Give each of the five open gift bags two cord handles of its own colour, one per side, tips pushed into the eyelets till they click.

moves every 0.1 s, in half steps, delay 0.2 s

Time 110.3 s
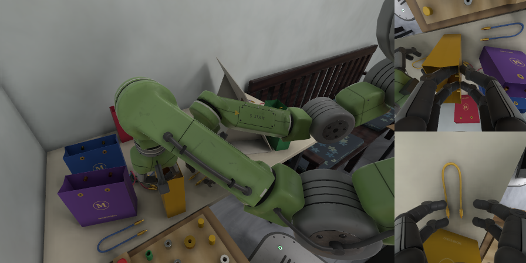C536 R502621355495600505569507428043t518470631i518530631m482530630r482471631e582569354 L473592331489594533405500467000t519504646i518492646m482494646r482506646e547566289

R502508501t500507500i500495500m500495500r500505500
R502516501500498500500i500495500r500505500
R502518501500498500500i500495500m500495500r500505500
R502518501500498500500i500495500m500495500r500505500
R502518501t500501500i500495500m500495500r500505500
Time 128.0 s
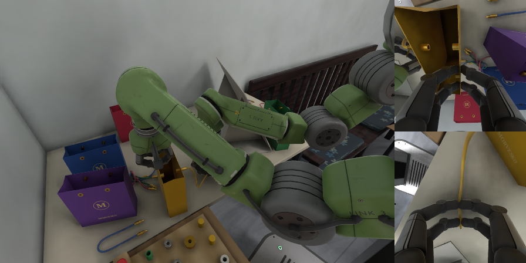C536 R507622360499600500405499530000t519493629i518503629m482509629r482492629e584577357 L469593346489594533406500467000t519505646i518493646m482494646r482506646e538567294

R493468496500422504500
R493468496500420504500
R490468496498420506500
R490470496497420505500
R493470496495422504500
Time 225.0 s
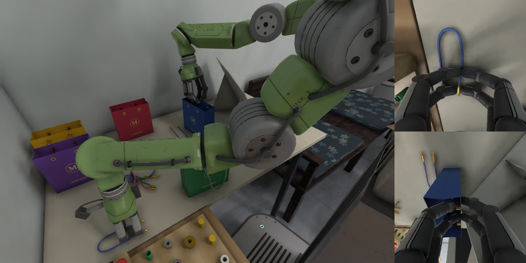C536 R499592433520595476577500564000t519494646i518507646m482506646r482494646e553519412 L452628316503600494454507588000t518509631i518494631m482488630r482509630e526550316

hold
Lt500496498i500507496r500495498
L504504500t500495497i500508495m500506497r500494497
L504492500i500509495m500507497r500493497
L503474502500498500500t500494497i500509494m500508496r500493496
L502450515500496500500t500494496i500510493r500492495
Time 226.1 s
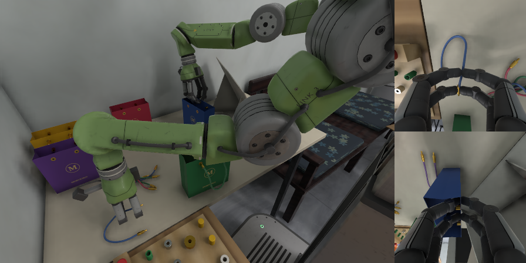C536 R499592433520595476577500564000t519494646i518507646m482506646r482494646e553519412 L453615323502600495450505586000t518509631i518495631m482489630r482507630e528547317

L515420588506486502500t500490494i500515490m500513492r500487492
L523426590506488502500i500516489m500514492r500486491
L533434594508490503500t500489493i500517488m500515491r500485490
L542444595508490503500i500518487m500516490
L552454597508492503500t500488492i500519487m500517490r500484489
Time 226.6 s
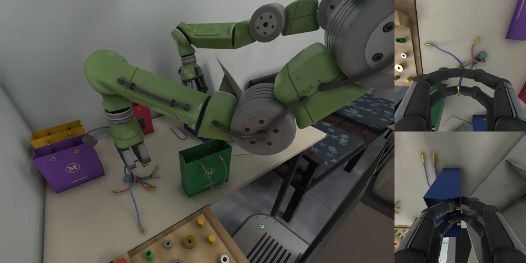C536 R499592433520595476577500564000t519494646i518507646m482506646r482494646e553519411 L456593346500600501440499580000t518508631i518495631m482489630r482507630e527543319

L559464597508494503500i500519486m500517489r500483488
L560474600505494503500t500487491i500520485m500518488r500482487
L558484603505496503500i500521484m500519488r500481487
L549500607507498504500t500486490m500519487
L536516608507500504500i500522483m500520487r500480486
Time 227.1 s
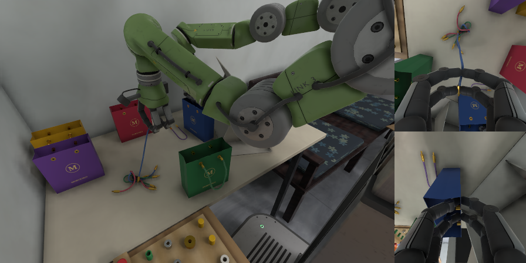C536 R499592433520595476577500564000t519494646i518507646m482506646r482494646e553519411 L469582372496600506434493575000t518508631i518495631m482489630r482507630e529542321

L517536608507502504500t500485489i500523482m500521486r500479485
L503552604508504505500m500522485r500479484
L499560599508504505500t501484489i500524481r500478484
L504554590506504506500t501484488i500525480m500523484r500477483
L513534565t500483488i500525479m500524483r500477482
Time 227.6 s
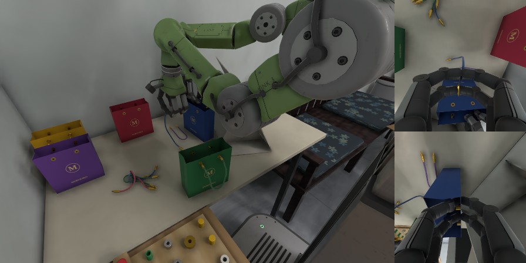C536 R499592433520595476577500564000t519494646i518507646m482506646r482494646e554519411 L476588401492599510435487575000t518508631i518495631m482489630r482507630e524545332

Rm500481490 L519514538503502502500t500483487i500526478r500476481
L515504514i500527477m500525481
Lt500482486m500526481r500475480
Li500528475m500526480r500474479
Lt500481485m500527480
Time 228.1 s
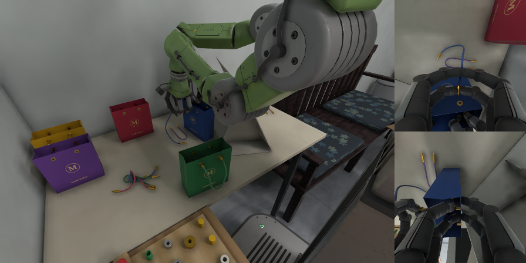C536 R499592433520595476577500564000t519494646i518507646m482506646r482494646e554519411 L479596416489599513437483576000t518508631i518495632m482489630r482507630e522546340

Li500529474m500527479r500473478
Lt500480484m500528478r500473477
hold
hold
hold
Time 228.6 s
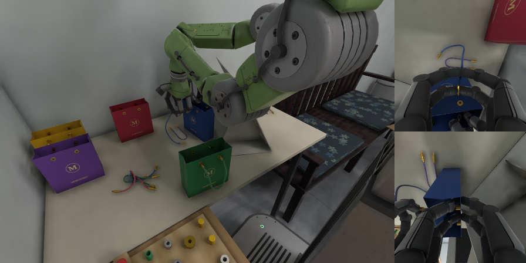C536 R499592433520595476577500564000t519494646i518507646m482506646r482494646e554519411 L479596416489599513437483576000t518508631i518495632m482489630r482507630e522546340

hold
hold
hold
hold
hold
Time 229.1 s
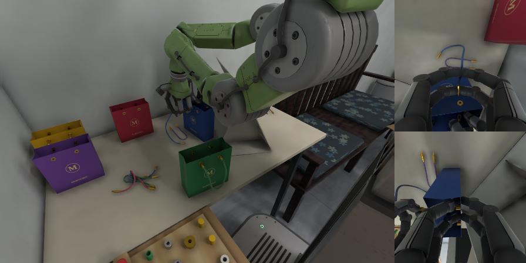C536 R499592433520595476577500564000t519494646i518507646m482506646r482494646e554519411 L479596416489599513437483576000t518508631i518495632m482489630r482507630e522546340

hold
hold
hold
hold
hold
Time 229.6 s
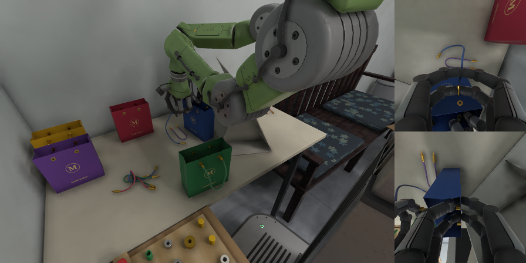C536 R499592433520595476577500564000t519494646i518507646m482506646r482494646e554519411 L479596416489599513437483576000t518508631i518495632m482489630r482507630e522546340

hold
hold
Ri500476486
hold
hold
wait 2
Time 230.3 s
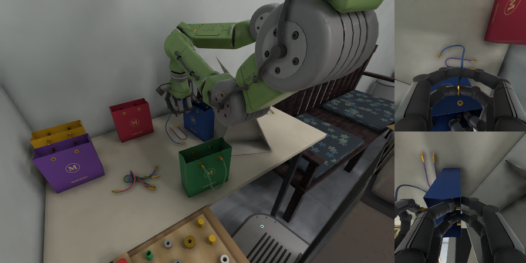C536 R499592433520595476577500564000t519494646i518506646m482506646r482494646e554519411 L479596416489599513437483576000t518508631i518495632m482489630r482507630e522546340

hold
hold
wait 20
Re495488504 L502498501e499488502
L504498505t500477480i500533467m500531473r500469471
L511498509i500534466m500532472r500468470
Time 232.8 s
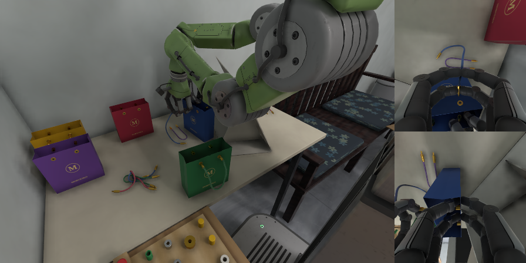C536 R499593433520595476577500564000t519494646i518506646m482506646r482494646e554519411 L479597416489599513437483576000t518508631i518495632m482489630r482507630e522546340

L516498512502500501500t500477479m500533471
L516496515502502501500i500534465
L515498514
Rt500515492m500482491r500518491 L516498512
L519496512t501476479
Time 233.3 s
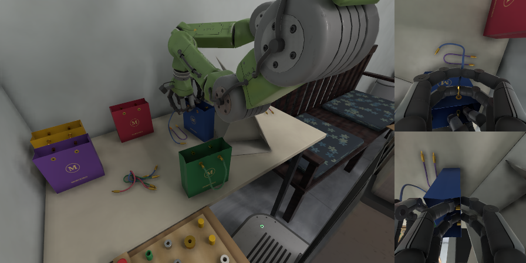C536 R499592433520595476577500564000t519494646i518506646m482506646r482494646e553518412 L481596419489598514438482576000t518508631i518496632m482489630r482506630e522544341

L522496514
L521498516
Rm500479490r500515492 L518498513
L514498509
hold
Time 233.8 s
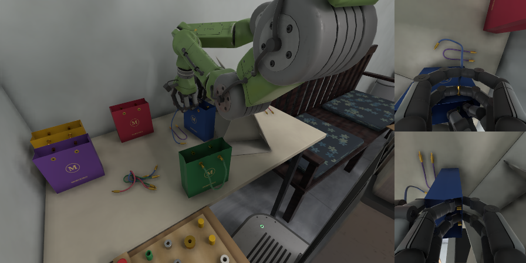C536 R500593434520595477577499564000t519496645i518508647m482509646r482496645e554518412 L484596422489598514438482576000t519507631i518496632m482489630r482506630e523544343

hold
hold
L508500503t499478481i500532468m500531474r500469472
L503500499t499479482i500532470m500530475r500470474
L499502497i500531471m500530476r500471475
Rt500512493i500474485m500477488r500514493 L498500496t500479482m500529476
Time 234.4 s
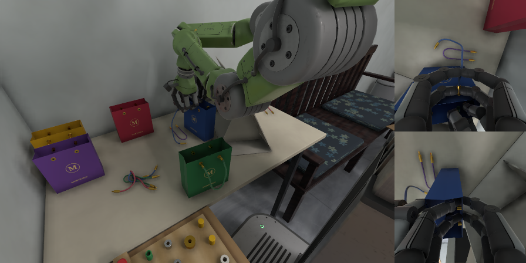C536 R500593434520595477577499564000t519496645i518508647m482509646r482496645e554518412 L484596422489598514438482576000t519507631i518496632m482489630r482506630e523544343

L499500494t500480483i500530472m500529477r500472476
hold
Rt500514493i500474485m500480490r500516492 L503498499m500528478
hold
Lr500472477
Rt500511495i500481490m500484493r500513494 Li500529473r500473477
Rt500504498i500493497m500495498r500504498 Lt500489490i500519483m500518487r500483486
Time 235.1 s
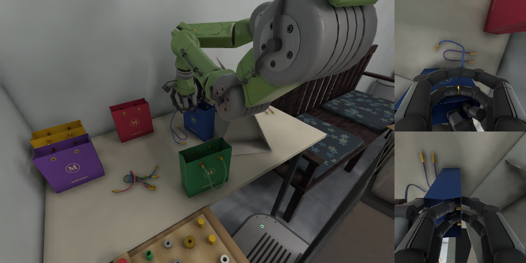C536 R499592433520595476577500564000t519495646i518507646m482507646r482495646e553518412 L483596421489598514438482576000t518507631i518496632m482489630r482506630e523544342

Rt500499500i500501500m500501500r500499500 Lt500506497i500495495m500498497r500504497
Rt500499500i500501500m500501500r500499500 Lt500520500i500477498m500483500r500521500
Rt500498500i500501500m500501500r500498500 Lt500523502i500473500m500480501r500524501
Rt500498500i500501500m500502500r500498500 Lt500517502i500479502m500479502r500520502
Rt500494500i500505500m500505500r500494500 Lt500506501i500491501m500485501r500509501
Rt500492500i500508500m500508500r500492500 Li500498500m500492500r500502500
Rt500493500i500506500m500506500r500493500 Lt500499500m500501500
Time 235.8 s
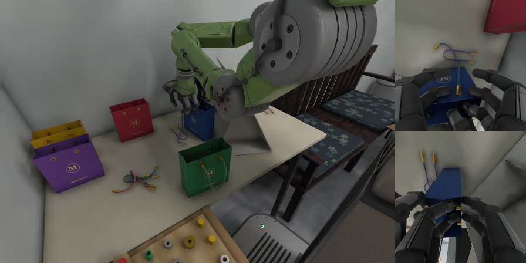C536 R499593433520595476577500564001t519492646i518510647m482510647r482492646e553518412 L484596421489598514438482576041t518530632i518472630m482472630r482528630e523544342

Lt500499498m500505500
Rr500497501
hold
Lm500502500
hold
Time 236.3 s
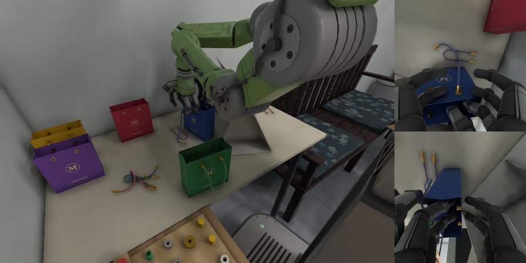C536 R499593433520595476577500564017t519484646i518517647m482517647r482484646e553518412 L484596421489598514438482576043t518530631i518470630m482469631r482530631e523544342

hold
hold
R503496499 L501496498
R503486499 L496480491
R504476498 L493466477502506501500
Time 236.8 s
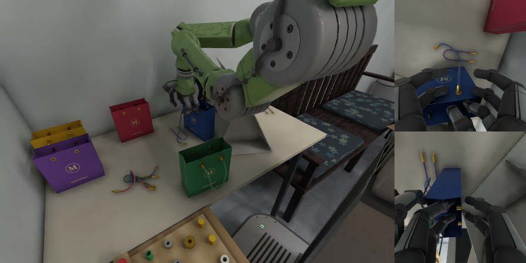C536 R499593433520595476577500564017t519484646i518517647m482517647r482483647e553518412 L484596421489598514438482576043t518530630i518470630m482470631r482530631e523544342

R511468486 L497482448507526507500
R524468470 L505510421511546512500
R538478455 L522540405507552507500
R544492450 L535562404501550503500
R537512460 L523576430491560499500
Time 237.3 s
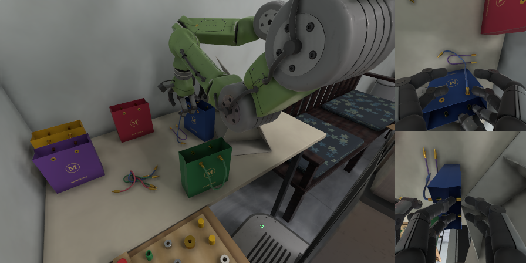C536 R501587430520595476577500564017t519484646i518517647m482517647r482483647e557517409 L483593411488597521453476585043t518530630i518470630m482470631r482530631e527547331

R525528476 L501580465483572497500
R511532490 L469572516478578498500
R503528499 L447562549476576501500
R499514502 L456548548483554501500
L479538525492526502500
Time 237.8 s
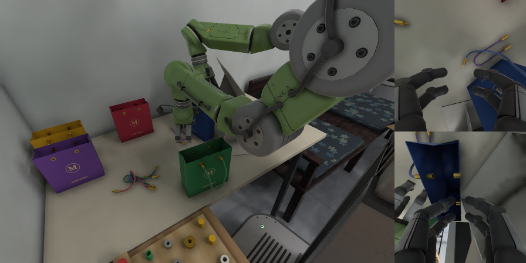C536 R509590421520595477577500564017t519484646i518517647m482517647r482483647e565523403 L485612398501599515510485598043t518530630i518470630m482470631r482530631e528549325

L497520505498510503500
hold
hold
hold
hold
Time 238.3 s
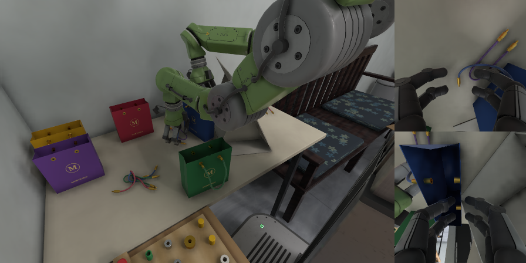C536 R508592421520595476577500564017t519484646i518517647m482517647r482483647e566524403 L478621404503600506536493593043t518530630i518470630m482470631r482530631e520547337

hold
hold
hold
L504498498
hold
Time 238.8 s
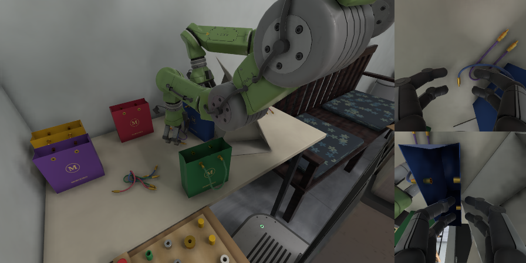C536 R508592422520595476577500564017t519484646i518517647m482517647r482483647e565524403 L478621405502600506536493593043t518530630i518470630m482470631r482530631e520547337

hold
L501504498502498511500t500496500i500503500m500503500r500497500
L502508497502494523500t500495500i500505500m500505500r500495500
L506514494502492530500m500505500r500495500
L507516497503494533500t500497500i500505500m500505500r500495500
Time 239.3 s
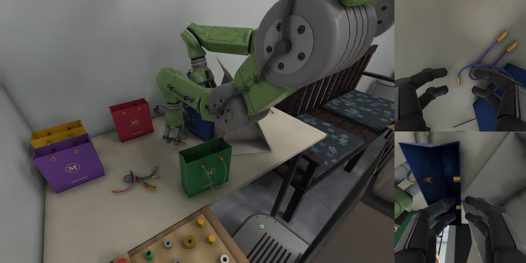C536 R508592421520595476577500564017t519484646i518517647m482517647r482483647e565524403 L478621404499600507535494593042t518529630i518471630m482471631r482529631e521547336

L506516499504496527500i500505500m500505500r500495500
L503514499503498518500t500498500i500505500m500505500r500495500
L501514498501498510500t500498500i500505500m500505500r500495500
L501512498t500497500i500505500m500505500r500495500
L501508498t500496500i500505500m500505500r500495500
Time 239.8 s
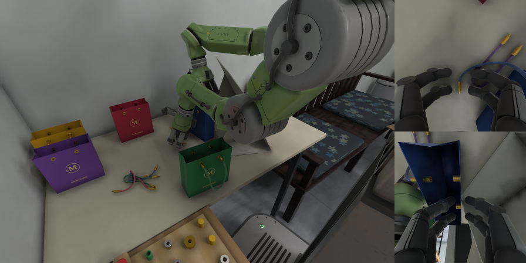C536 R509592421520595476577500564017t519484646i518517647m482517647r482483647e565524403 L478625404475597509531500595029t518523630i518479630m482479631r482522630e528550331

L501506498t500496500i500505500m500505500r500495500
Lt500496500i500505500m500505500r500495500
Lt500496500i500505500m500504500
Lt500496500i500505500m500504501r500496501
Lt500496500i500505500m500504501r500496501
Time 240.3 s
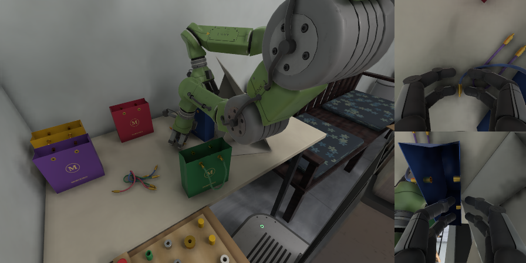C536 R509592421520595476577500564017t519484646i518517647m482517647r482483647e565524403 L478627404474596509531500595016t518518630i518486630m482486630r482514630e528550331

Lt500496500i500505500m500504501r500496501
Lt500496500i500505500m500504501r500496501
Lt500495500i500504500m500499501r500501501
Lt500495500i500503500
Lt500495500
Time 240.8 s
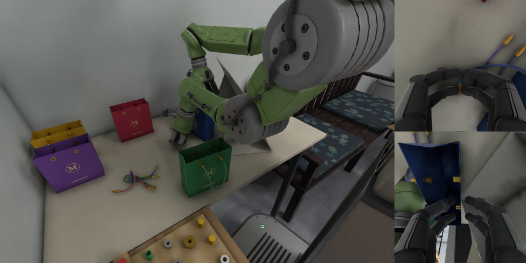C536 R509592421520595476577500564017t519484646i518517647m482517647r482483647e565524403 L478627404474596509531500595003t518512631i518493631m482490630r482510630e528550331

Lt500495500
Lt500499499i500503498m500502500r500498500
L503504495500504500500t500500498i500504497m500503499r500497499
L507500488499520497500
L513498480496538495500
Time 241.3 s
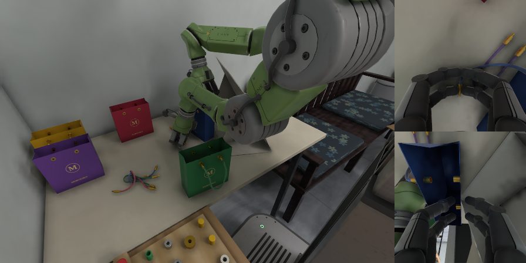C536 R509592421520595476577500564017t519484646i518517647m482517647r482483647e565524403 L478627404474596509531500595000t518507631i518494631m482490630r482510630e528550331

L520496472494558491500
L523496467493572489500
L525498464489578488500
L523500467486578489500
L523504472483574489500
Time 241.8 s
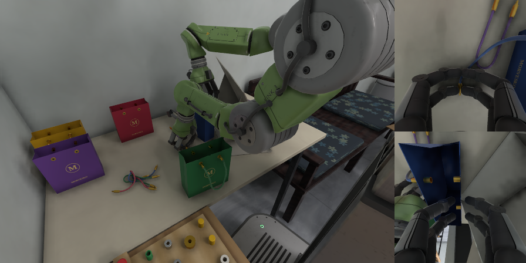C536 R509592421520595476577500564017t519484646i518517647m482517647r482483647e565524403 L483627398487598514571500570000t518508630i518495630m482491630r482510630e530550325

L522506473482568491500
L518504478483554494500
L515506484486540496500
L509504489491522499500t500493496i500511493m500510494r500490494
Li500512493m500511494r500489494
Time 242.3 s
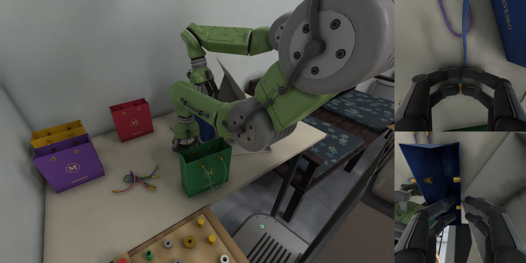C536 R509592421520595476577500564017t519484646i518517647m482517647r482483647e565524403 L488628391500600503598500518000t518508630i518495630m482491630r482510630e529549325

Lt500493496i500512493m500512493r500488493
hold
Lt500493496i500513492m500513492r500487492
Lt500492495i500514491m500514491r500486491
Lm500515491r500485491
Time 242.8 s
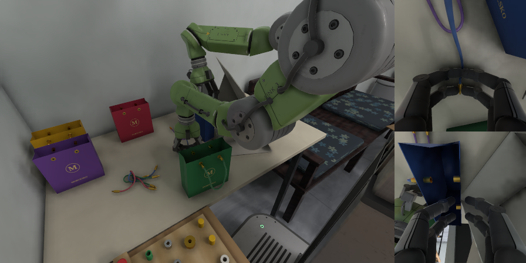C536 R509592421520595476577500564017t519484646i518517647m482517647r482483647e565524403 L489628390500600500599500511000t518507629i518496630m482491630r482510630e529549326

Lt500491495i500515490m500516490r500484490
hold
Lt500490494i500516489m500517489r500483489
Lt500492495i500514490m500515490r500485490
Lt500503499i500500496m500503496r500497496
Lt500517502i500482501m500487500r500513500
Lt500522504i500474502m500480501r500520501
Lt500523504i500477502m500480502r500520502
Lt500518504m500489501r500511501
Lt500515503
L504504498500500500500
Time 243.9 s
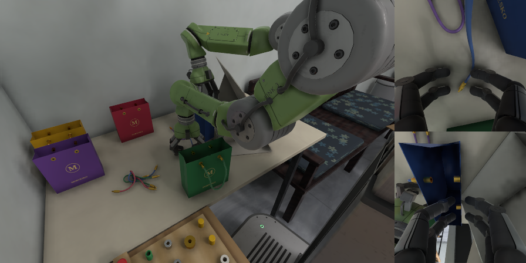C536 R509592421520595476577500564017t519484646i518517647m482517647r482483647e565524403 L489628390500600500599500512037t518526629i518473631m482473630r482528630e529549326

Lt500508501
Lt500505502
Lt500503502
Lt501501503
Lt501500503
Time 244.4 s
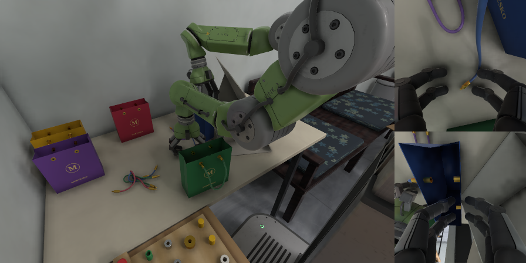C536 R509592421520595476577500564017t519484646i518517647m482517647r482483647e565524403 L489628390501600501599499511049t518535630i518470630m482471631r482529631e529549326

Lt500499502
L500500500t500498502
L500494500t500498502
L500484500t500497502
L501476498t500497501
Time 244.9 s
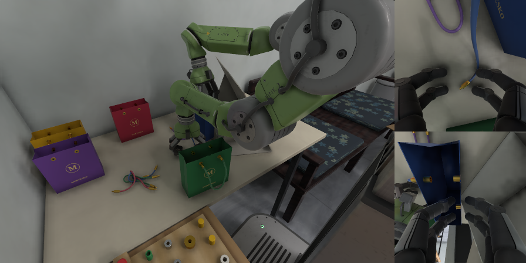C536 R509592421520595476577500564017t519484646i518517647m482517647r482483647e565524403 L489627390501600501599499511047t519533631i518470630m482471631r482529631e529549326

L503474499t500498499
L503478499t500499498
L501486498
L500494500
hold
